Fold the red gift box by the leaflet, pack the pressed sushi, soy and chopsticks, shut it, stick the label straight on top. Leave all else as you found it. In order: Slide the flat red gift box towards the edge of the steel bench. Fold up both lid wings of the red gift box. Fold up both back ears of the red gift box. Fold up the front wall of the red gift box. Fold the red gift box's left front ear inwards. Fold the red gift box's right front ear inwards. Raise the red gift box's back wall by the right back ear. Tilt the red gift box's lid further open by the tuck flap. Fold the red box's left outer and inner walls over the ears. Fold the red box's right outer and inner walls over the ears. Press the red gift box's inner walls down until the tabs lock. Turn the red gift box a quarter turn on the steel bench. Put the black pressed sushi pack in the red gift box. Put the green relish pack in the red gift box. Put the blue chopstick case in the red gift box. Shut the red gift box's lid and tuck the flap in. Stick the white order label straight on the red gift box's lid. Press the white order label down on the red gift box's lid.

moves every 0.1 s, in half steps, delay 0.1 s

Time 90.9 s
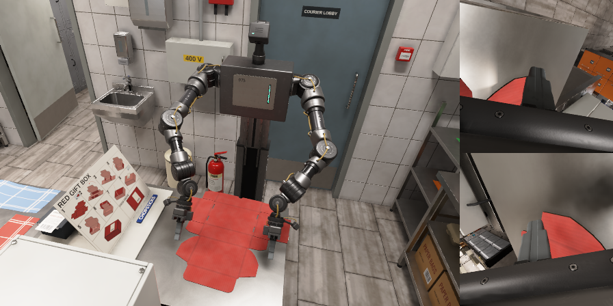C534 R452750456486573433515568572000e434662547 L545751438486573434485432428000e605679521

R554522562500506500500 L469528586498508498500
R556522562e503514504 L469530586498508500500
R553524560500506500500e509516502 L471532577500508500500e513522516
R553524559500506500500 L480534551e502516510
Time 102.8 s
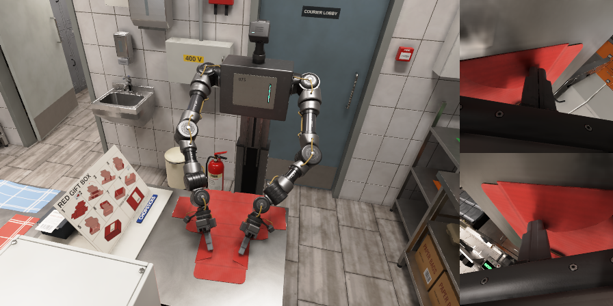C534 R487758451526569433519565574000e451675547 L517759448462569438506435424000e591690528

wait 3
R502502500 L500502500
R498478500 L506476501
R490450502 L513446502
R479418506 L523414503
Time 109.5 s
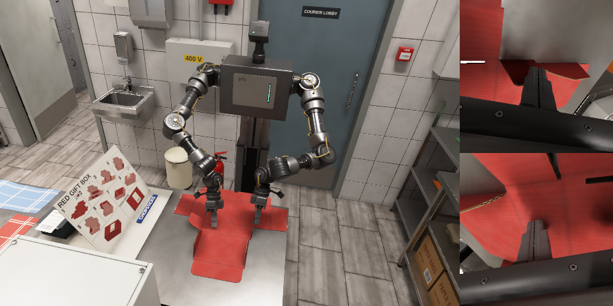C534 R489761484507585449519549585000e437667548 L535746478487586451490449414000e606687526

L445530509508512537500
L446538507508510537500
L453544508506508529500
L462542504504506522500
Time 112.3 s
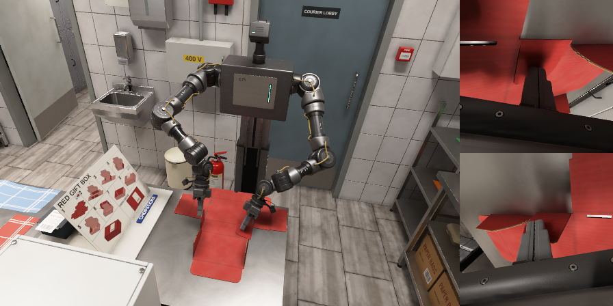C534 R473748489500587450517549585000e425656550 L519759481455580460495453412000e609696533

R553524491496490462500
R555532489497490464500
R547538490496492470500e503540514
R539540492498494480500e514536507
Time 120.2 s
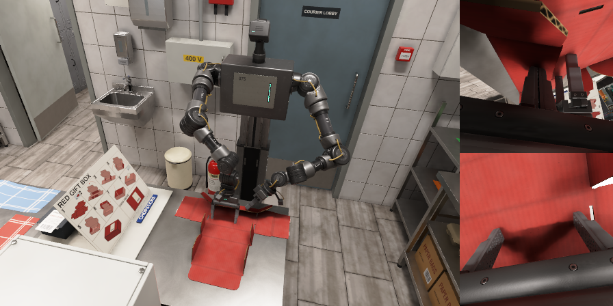C534 R499761495492594465402500521100e461657539 L525754509434573485466452419000e629698542

hold
L498528492
L498532492
L498532492
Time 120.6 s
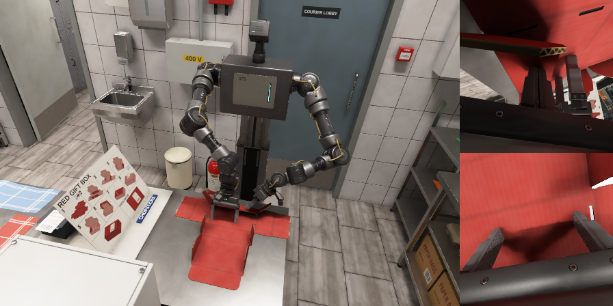C534 R499761495492594466402500521100e461657539 L525755509434573485466453419000e629698542

hold
hold
hold
hold
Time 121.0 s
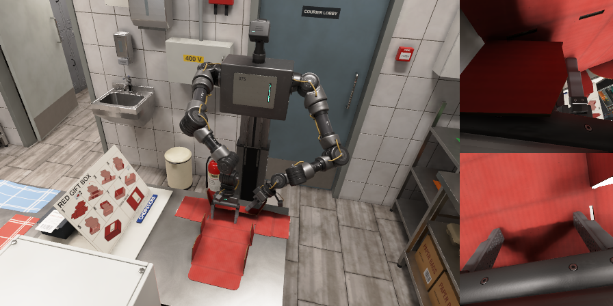C534 R499761495492594466402500521100e461657539 L525756509434573485466452419000e628698542

hold
L506490507506502507500
L512460518508504517500
L521452534507504515500
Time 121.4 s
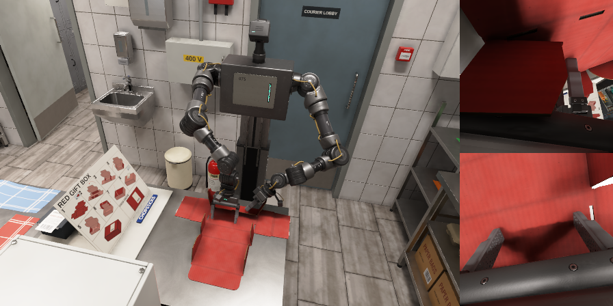C534 R499761495493594466402500521100e461657539 L525755509433573485466453419000e629698542

L525464544
L525476552
L526482558504498499540
L531484573513492495540
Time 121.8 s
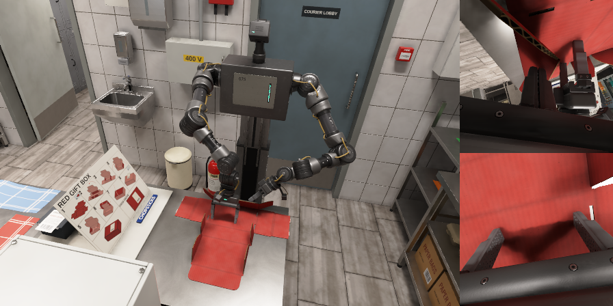C534 R499761495493594466402500521100e461657539 L529747517428569489468453418000e638697546

L539492592526484488540
L553508597534480485540
L563528589535478483540
L572556563535478483531
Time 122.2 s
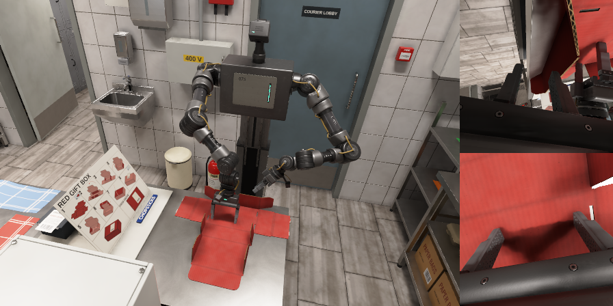C534 R499761495493594466402500521100e461657539 L536745532432573491472463411038e645696550

L572572532533478483500
L549558510522486489500
L522528499
hold
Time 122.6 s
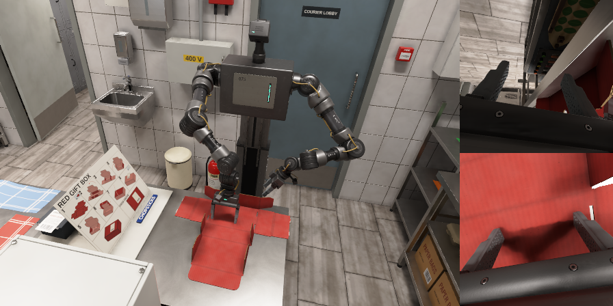C534 R499761495493594466402500521100e461657539 L550756543442581499484488402075e651695556

hold
hold
hold
hold
L498502492
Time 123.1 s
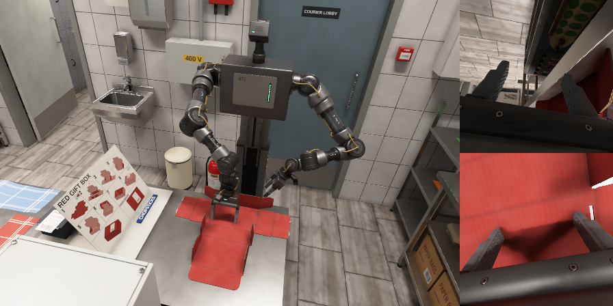C534 R499761495493594466402500521100e461657539 L550757543442581500484488402075e651695556

L498504492
L498504492
hold
hold
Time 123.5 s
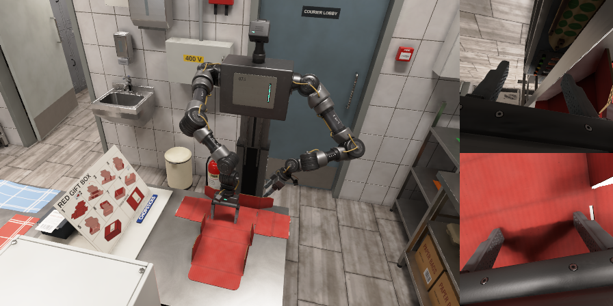C534 R499761495493594466402500521100e461657539 L550757542442581500484488402075e651695556

L515498466502502500500
L530496437502504500500
L533492414
L523492414
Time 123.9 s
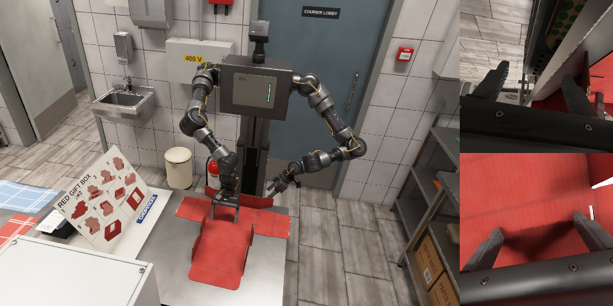C534 R499761495493594466402500521100e461657539 L554756535442582501482489402075e652693554

L501492418
L485494428
L469496439
L459498449e457498460
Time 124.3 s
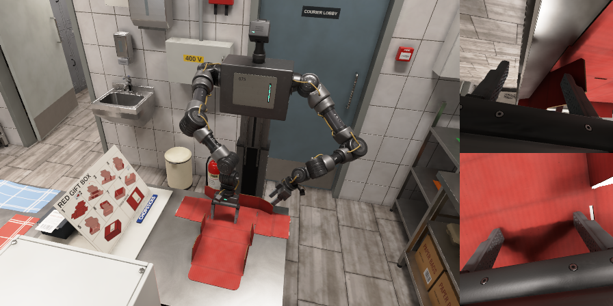C534 R499761495493594466402500521100e461657539 L554754521442581501482489402075e649690548

L450498463e452502465
L442498477
L441500492
L441502502500500500475
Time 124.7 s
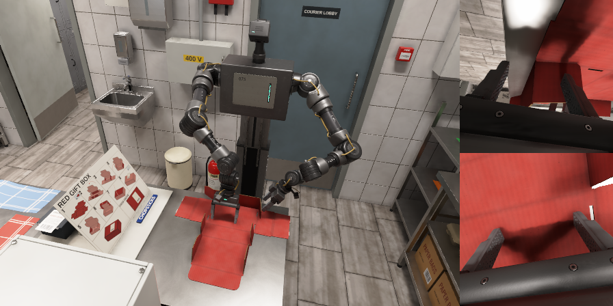C534 R499761495493594466402500521100e461657539 L546754516442582501482489402075e640690541

L441504510
L441502510500500500460
L455502507500502500460
L475502499500500500460
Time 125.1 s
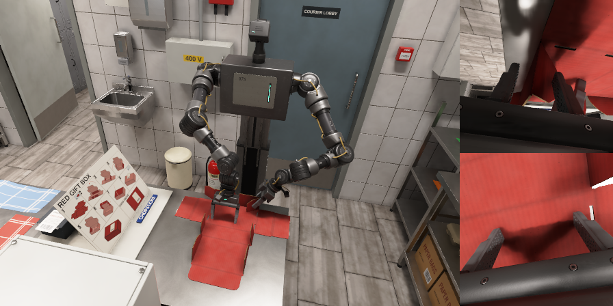C534 R499761495493594466402500521100e461657539 L533754518442582501482489402041e631693539

L491502496500500500466
hold
L499502494
hold
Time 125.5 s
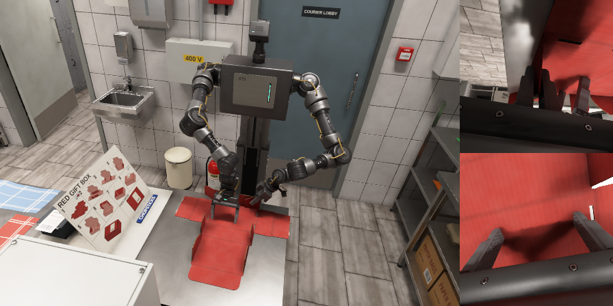C534 R499761495493594466402500521100e461657539 L531754518442582501482489402008e629694538

hold
L498502492500500500514
L496500493
L491498496
L472494504502502500500
L451490508506502499500
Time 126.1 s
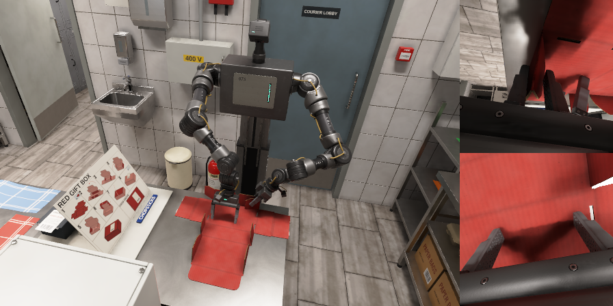C534 R499761495493594466402500521100e461657539 L531753518442582501482489402022e628694538

L437486511508502498500
L437488511510502498500
L457492507
hold
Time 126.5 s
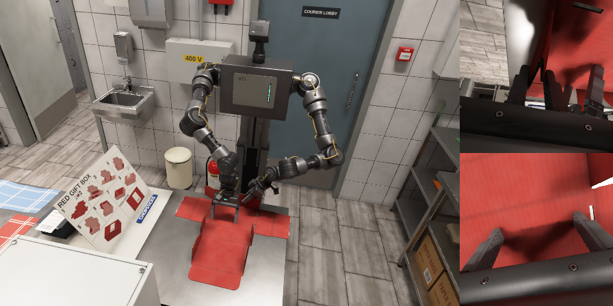C534 R499761495493594466402500521100e461657539 L521751520443582506481493402022e619694534

hold
hold
L501502496500500500478
L499502496
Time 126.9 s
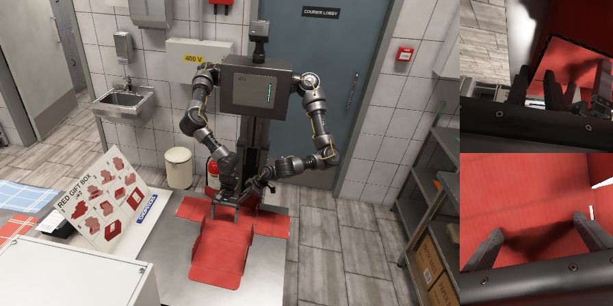C534 R499761495493594466402500521100e461657539 L518750521443582507480494402022e616694533

hold
hold
hold
hold
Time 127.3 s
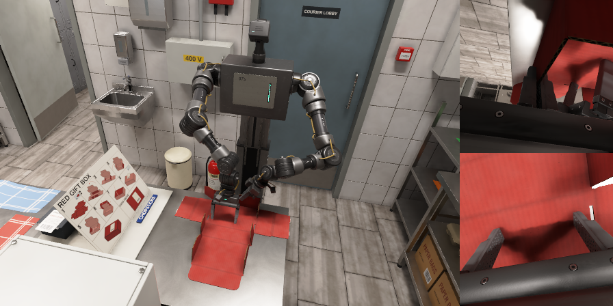C534 R499761495493594466402500521100e461657539 L518750522443582508479495402003e616694533

hold
hold
R499498504
R500474508
R500450510
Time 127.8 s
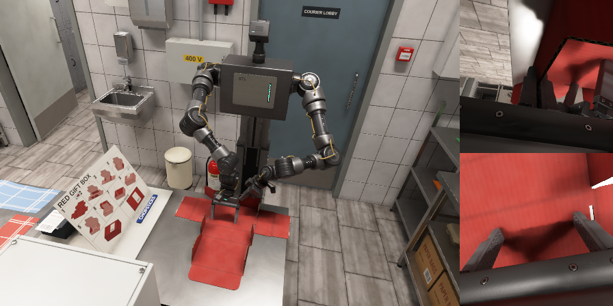C534 R499761495493594466402500521100e461657539 L518750521444582508479495402003e616694533

R500434510500502500475
R489440515503512493500
R477452519507524484500
R470462524512530479500
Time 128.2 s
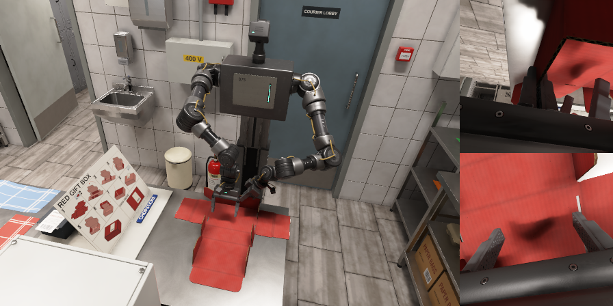C534 R499750497493594467403501524091e457649538 L518750520443582507480494402003e616694533

R469464529512532477500
R472466534512534477500
R476468540510534478500
R478470543510534478500
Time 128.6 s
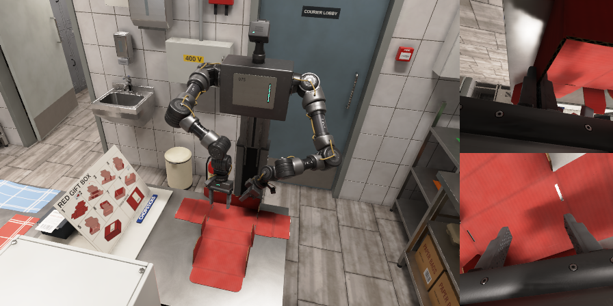C534 R494744501499597474409510541075e444645540 L518750520443582507480494402003e616694533

R481472545512532477500
R481476547512532477500e438490525
R481478549512532477500e437494529
R484480552510534480500
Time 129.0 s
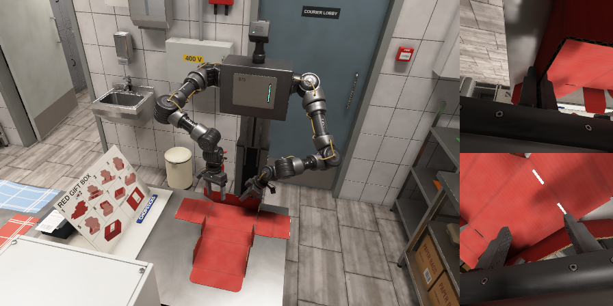C534 R489737511510598480425521563075e430644545 L518750520443582507480494402003e616694533

R486480552512534477500
R489486553512532477500
R489488553512532477500
R491492557510532478500
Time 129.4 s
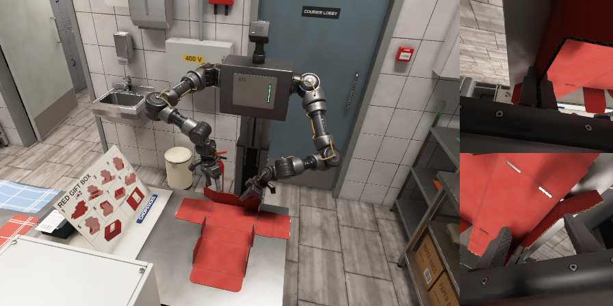C534 R486734520519597483442525578075e418644552 L518750520443582507480494402003e616694533

R493492557510532478500
R495496556510532478500
R495500554512532477500
R495504554512534477500
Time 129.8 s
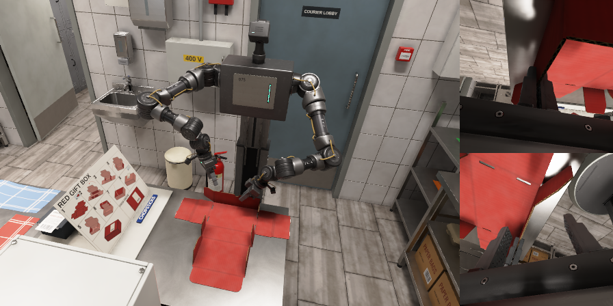C534 R485732532531594484467526591075e407648561 L518750520443582507480494402003e616694533

R495508556512534477500
R499514555510532478500
R501518553510532478500e460534561
R501526547510532478500e466538562
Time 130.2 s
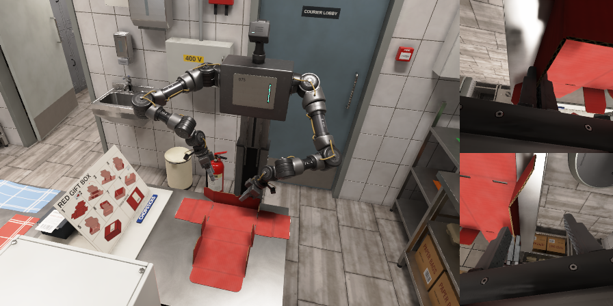C534 R484733541540590483490523597075e398654572 L518750520443582507480494402003e616694533

R503534542510532478500e470542563
R505544536510532478500
R508554529508528480500
R510576516505518487500
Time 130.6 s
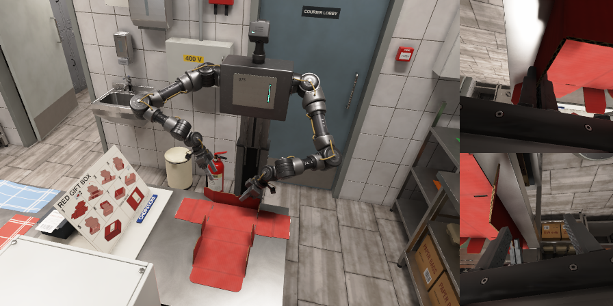C534 R484739551550584479517515597075e392662584 L518750520443582507480494402003e616694533

R512592508
R508570500
R504532499500500500500
hold
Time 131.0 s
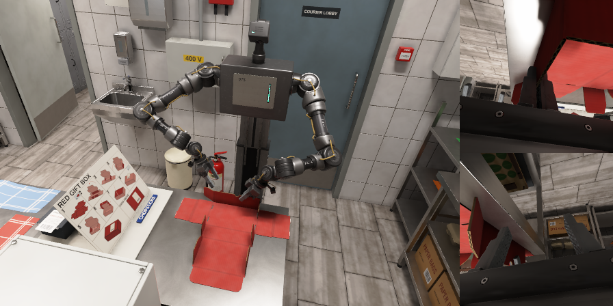C534 R486754553553581477525511596075e394674590 L518750520443582507480494402003e616694533

hold
hold
R479500480500498500500
R461502457500496500500
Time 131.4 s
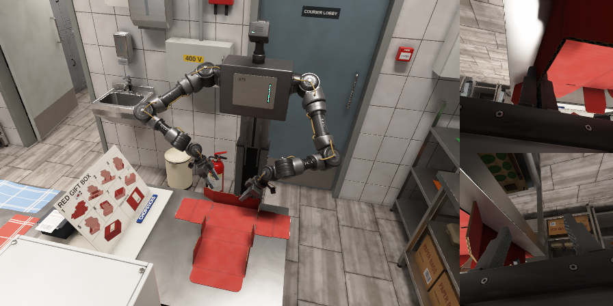C534 R486755553553581476525511596075e394674590 L518750520443582507480494402003e616694533

R448500437
R451498432e498472480
R467496431
R484496434
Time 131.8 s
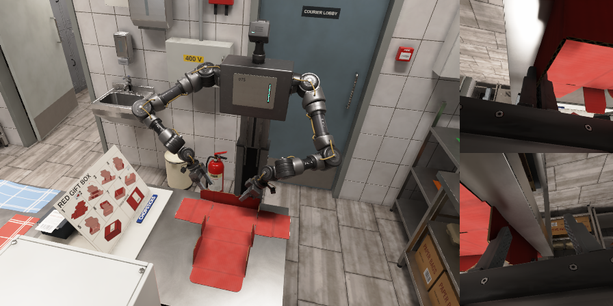C534 R478755543554581477524511597075e393670588 L518750520443582507481494402003e616694533

R505498438
R517498443
R533498450
R542498459
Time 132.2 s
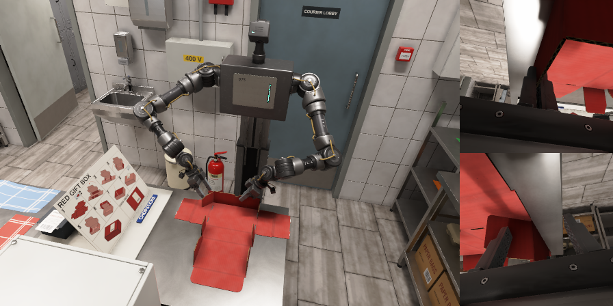C534 R478754530554581478523511597075e397669581 L518750520443582506481494402003e616694533

R553500471
R558500482500500500475
R562498491
R560496494500500500460e536508466
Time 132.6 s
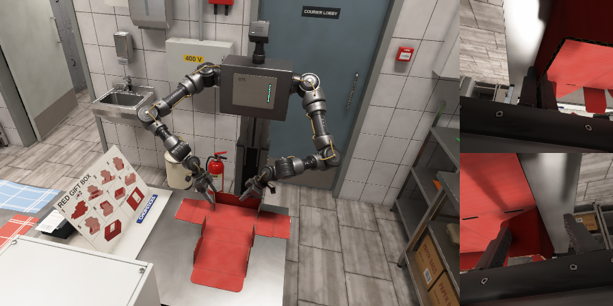C534 R488754525554581478523511597075e404671574 L518750520443582506481494402003e616694533

R543498493498500500460
R523498493500500500460
R507500496500500500460
hold
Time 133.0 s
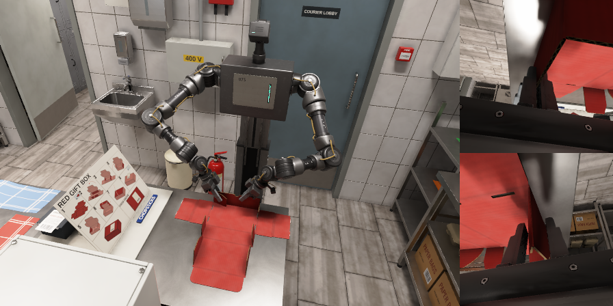C534 R496754523554581477524511597020e409672569 L518750520443582506481494402003e616694533

hold
hold
hold
R500500500500500500518
R500498500
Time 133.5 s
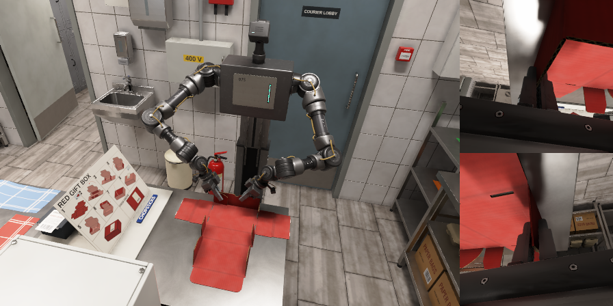C534 R496754523554581478524511597008e409672569 L518750520443582506481494402003e616694533

R500496500
R498492500
R494484501
R482450504
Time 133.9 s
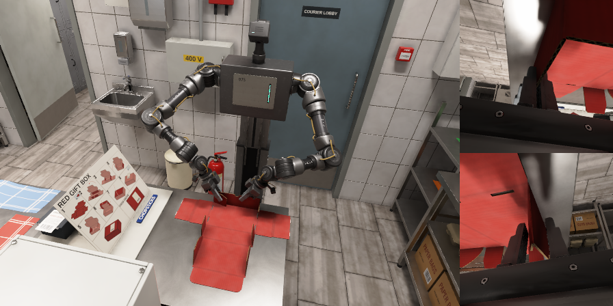C534 R495753524554581478524511597026e409672569 L518750520443582506481494402003e616694533

R472420502498496502496
R469426490496486509500
R479458476493474516500
R486484464491466518500
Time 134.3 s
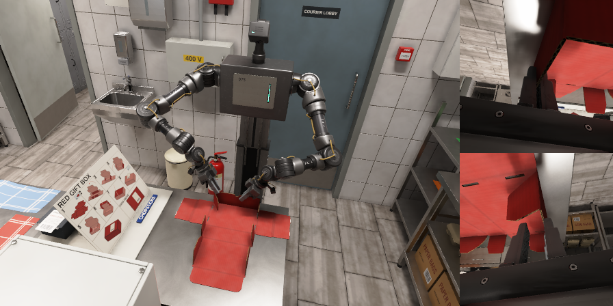C534 R491741523552583479518514597022e404664569 L518750520443582506481494402003e616694533

R487488458492462520500
R485490458492462520500e535458454
R483492459490464520500e536456456
R485496458490464520500
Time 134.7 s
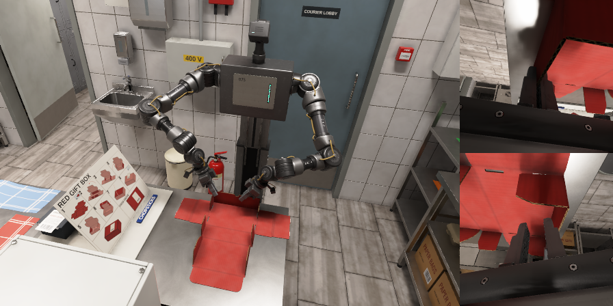C534 R488738515545588486492520598022e409657561 L518750520443582507481494402003e616694533

R485496458490464520500
R485498458490464522500
R485498456490464522500
R485500456490464522500
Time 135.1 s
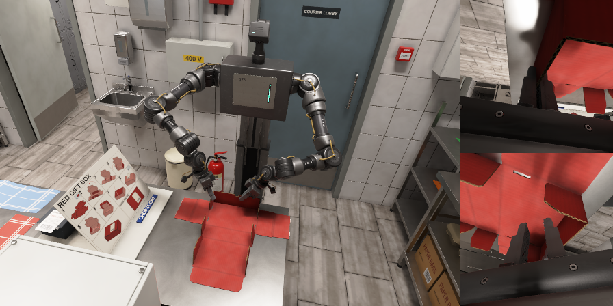C534 R485738507535593489465524591022e417650554 L518750520443582507481494402003e616694533

R487500456490464520500
R487502456490464520500
R485502456490464520500
R485504456490466520500
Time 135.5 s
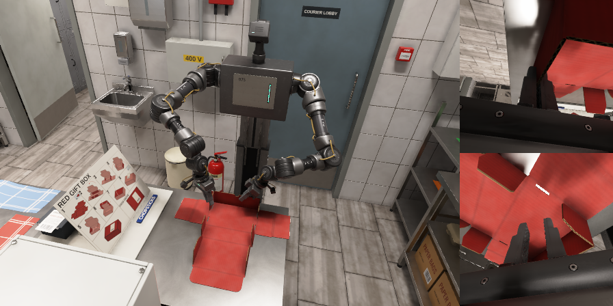C534 R482738499525596491441523578022e427645547 L518750520443582507481494402003e616694533

R484506454490466520500
R487506456490464520500
R487506456490464520500
R486506454490464520500
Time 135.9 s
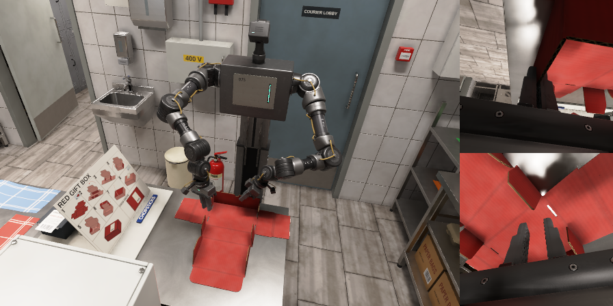C534 R480739491516598489424519563022e436642543 L518750520443582507481494402003e616694533

R486506454490464520500
R486506454490464522500
R488508453490464522500
R488508453490464520500
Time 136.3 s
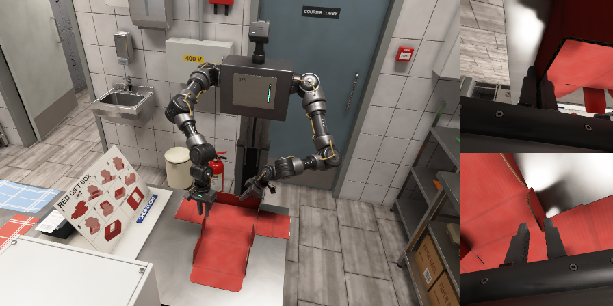C534 R477740482505599485409511541022e447641539 L518750520443582507481494402003e616694533

R489508455490466518500
R492504471493478514500
hold
hold
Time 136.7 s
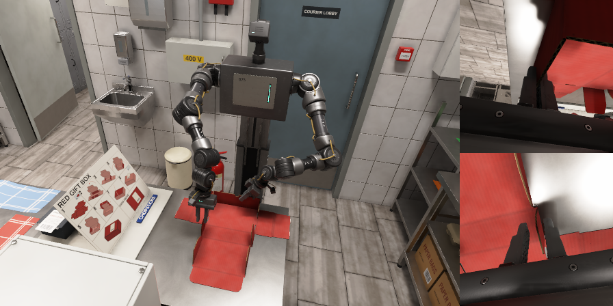C534 R475741474496598480402500520022e456642538 L518750520443582507480494402003e616694533

R500500500
hold
R500514500500500500497
R500538500
R500558500500498500497e513556505
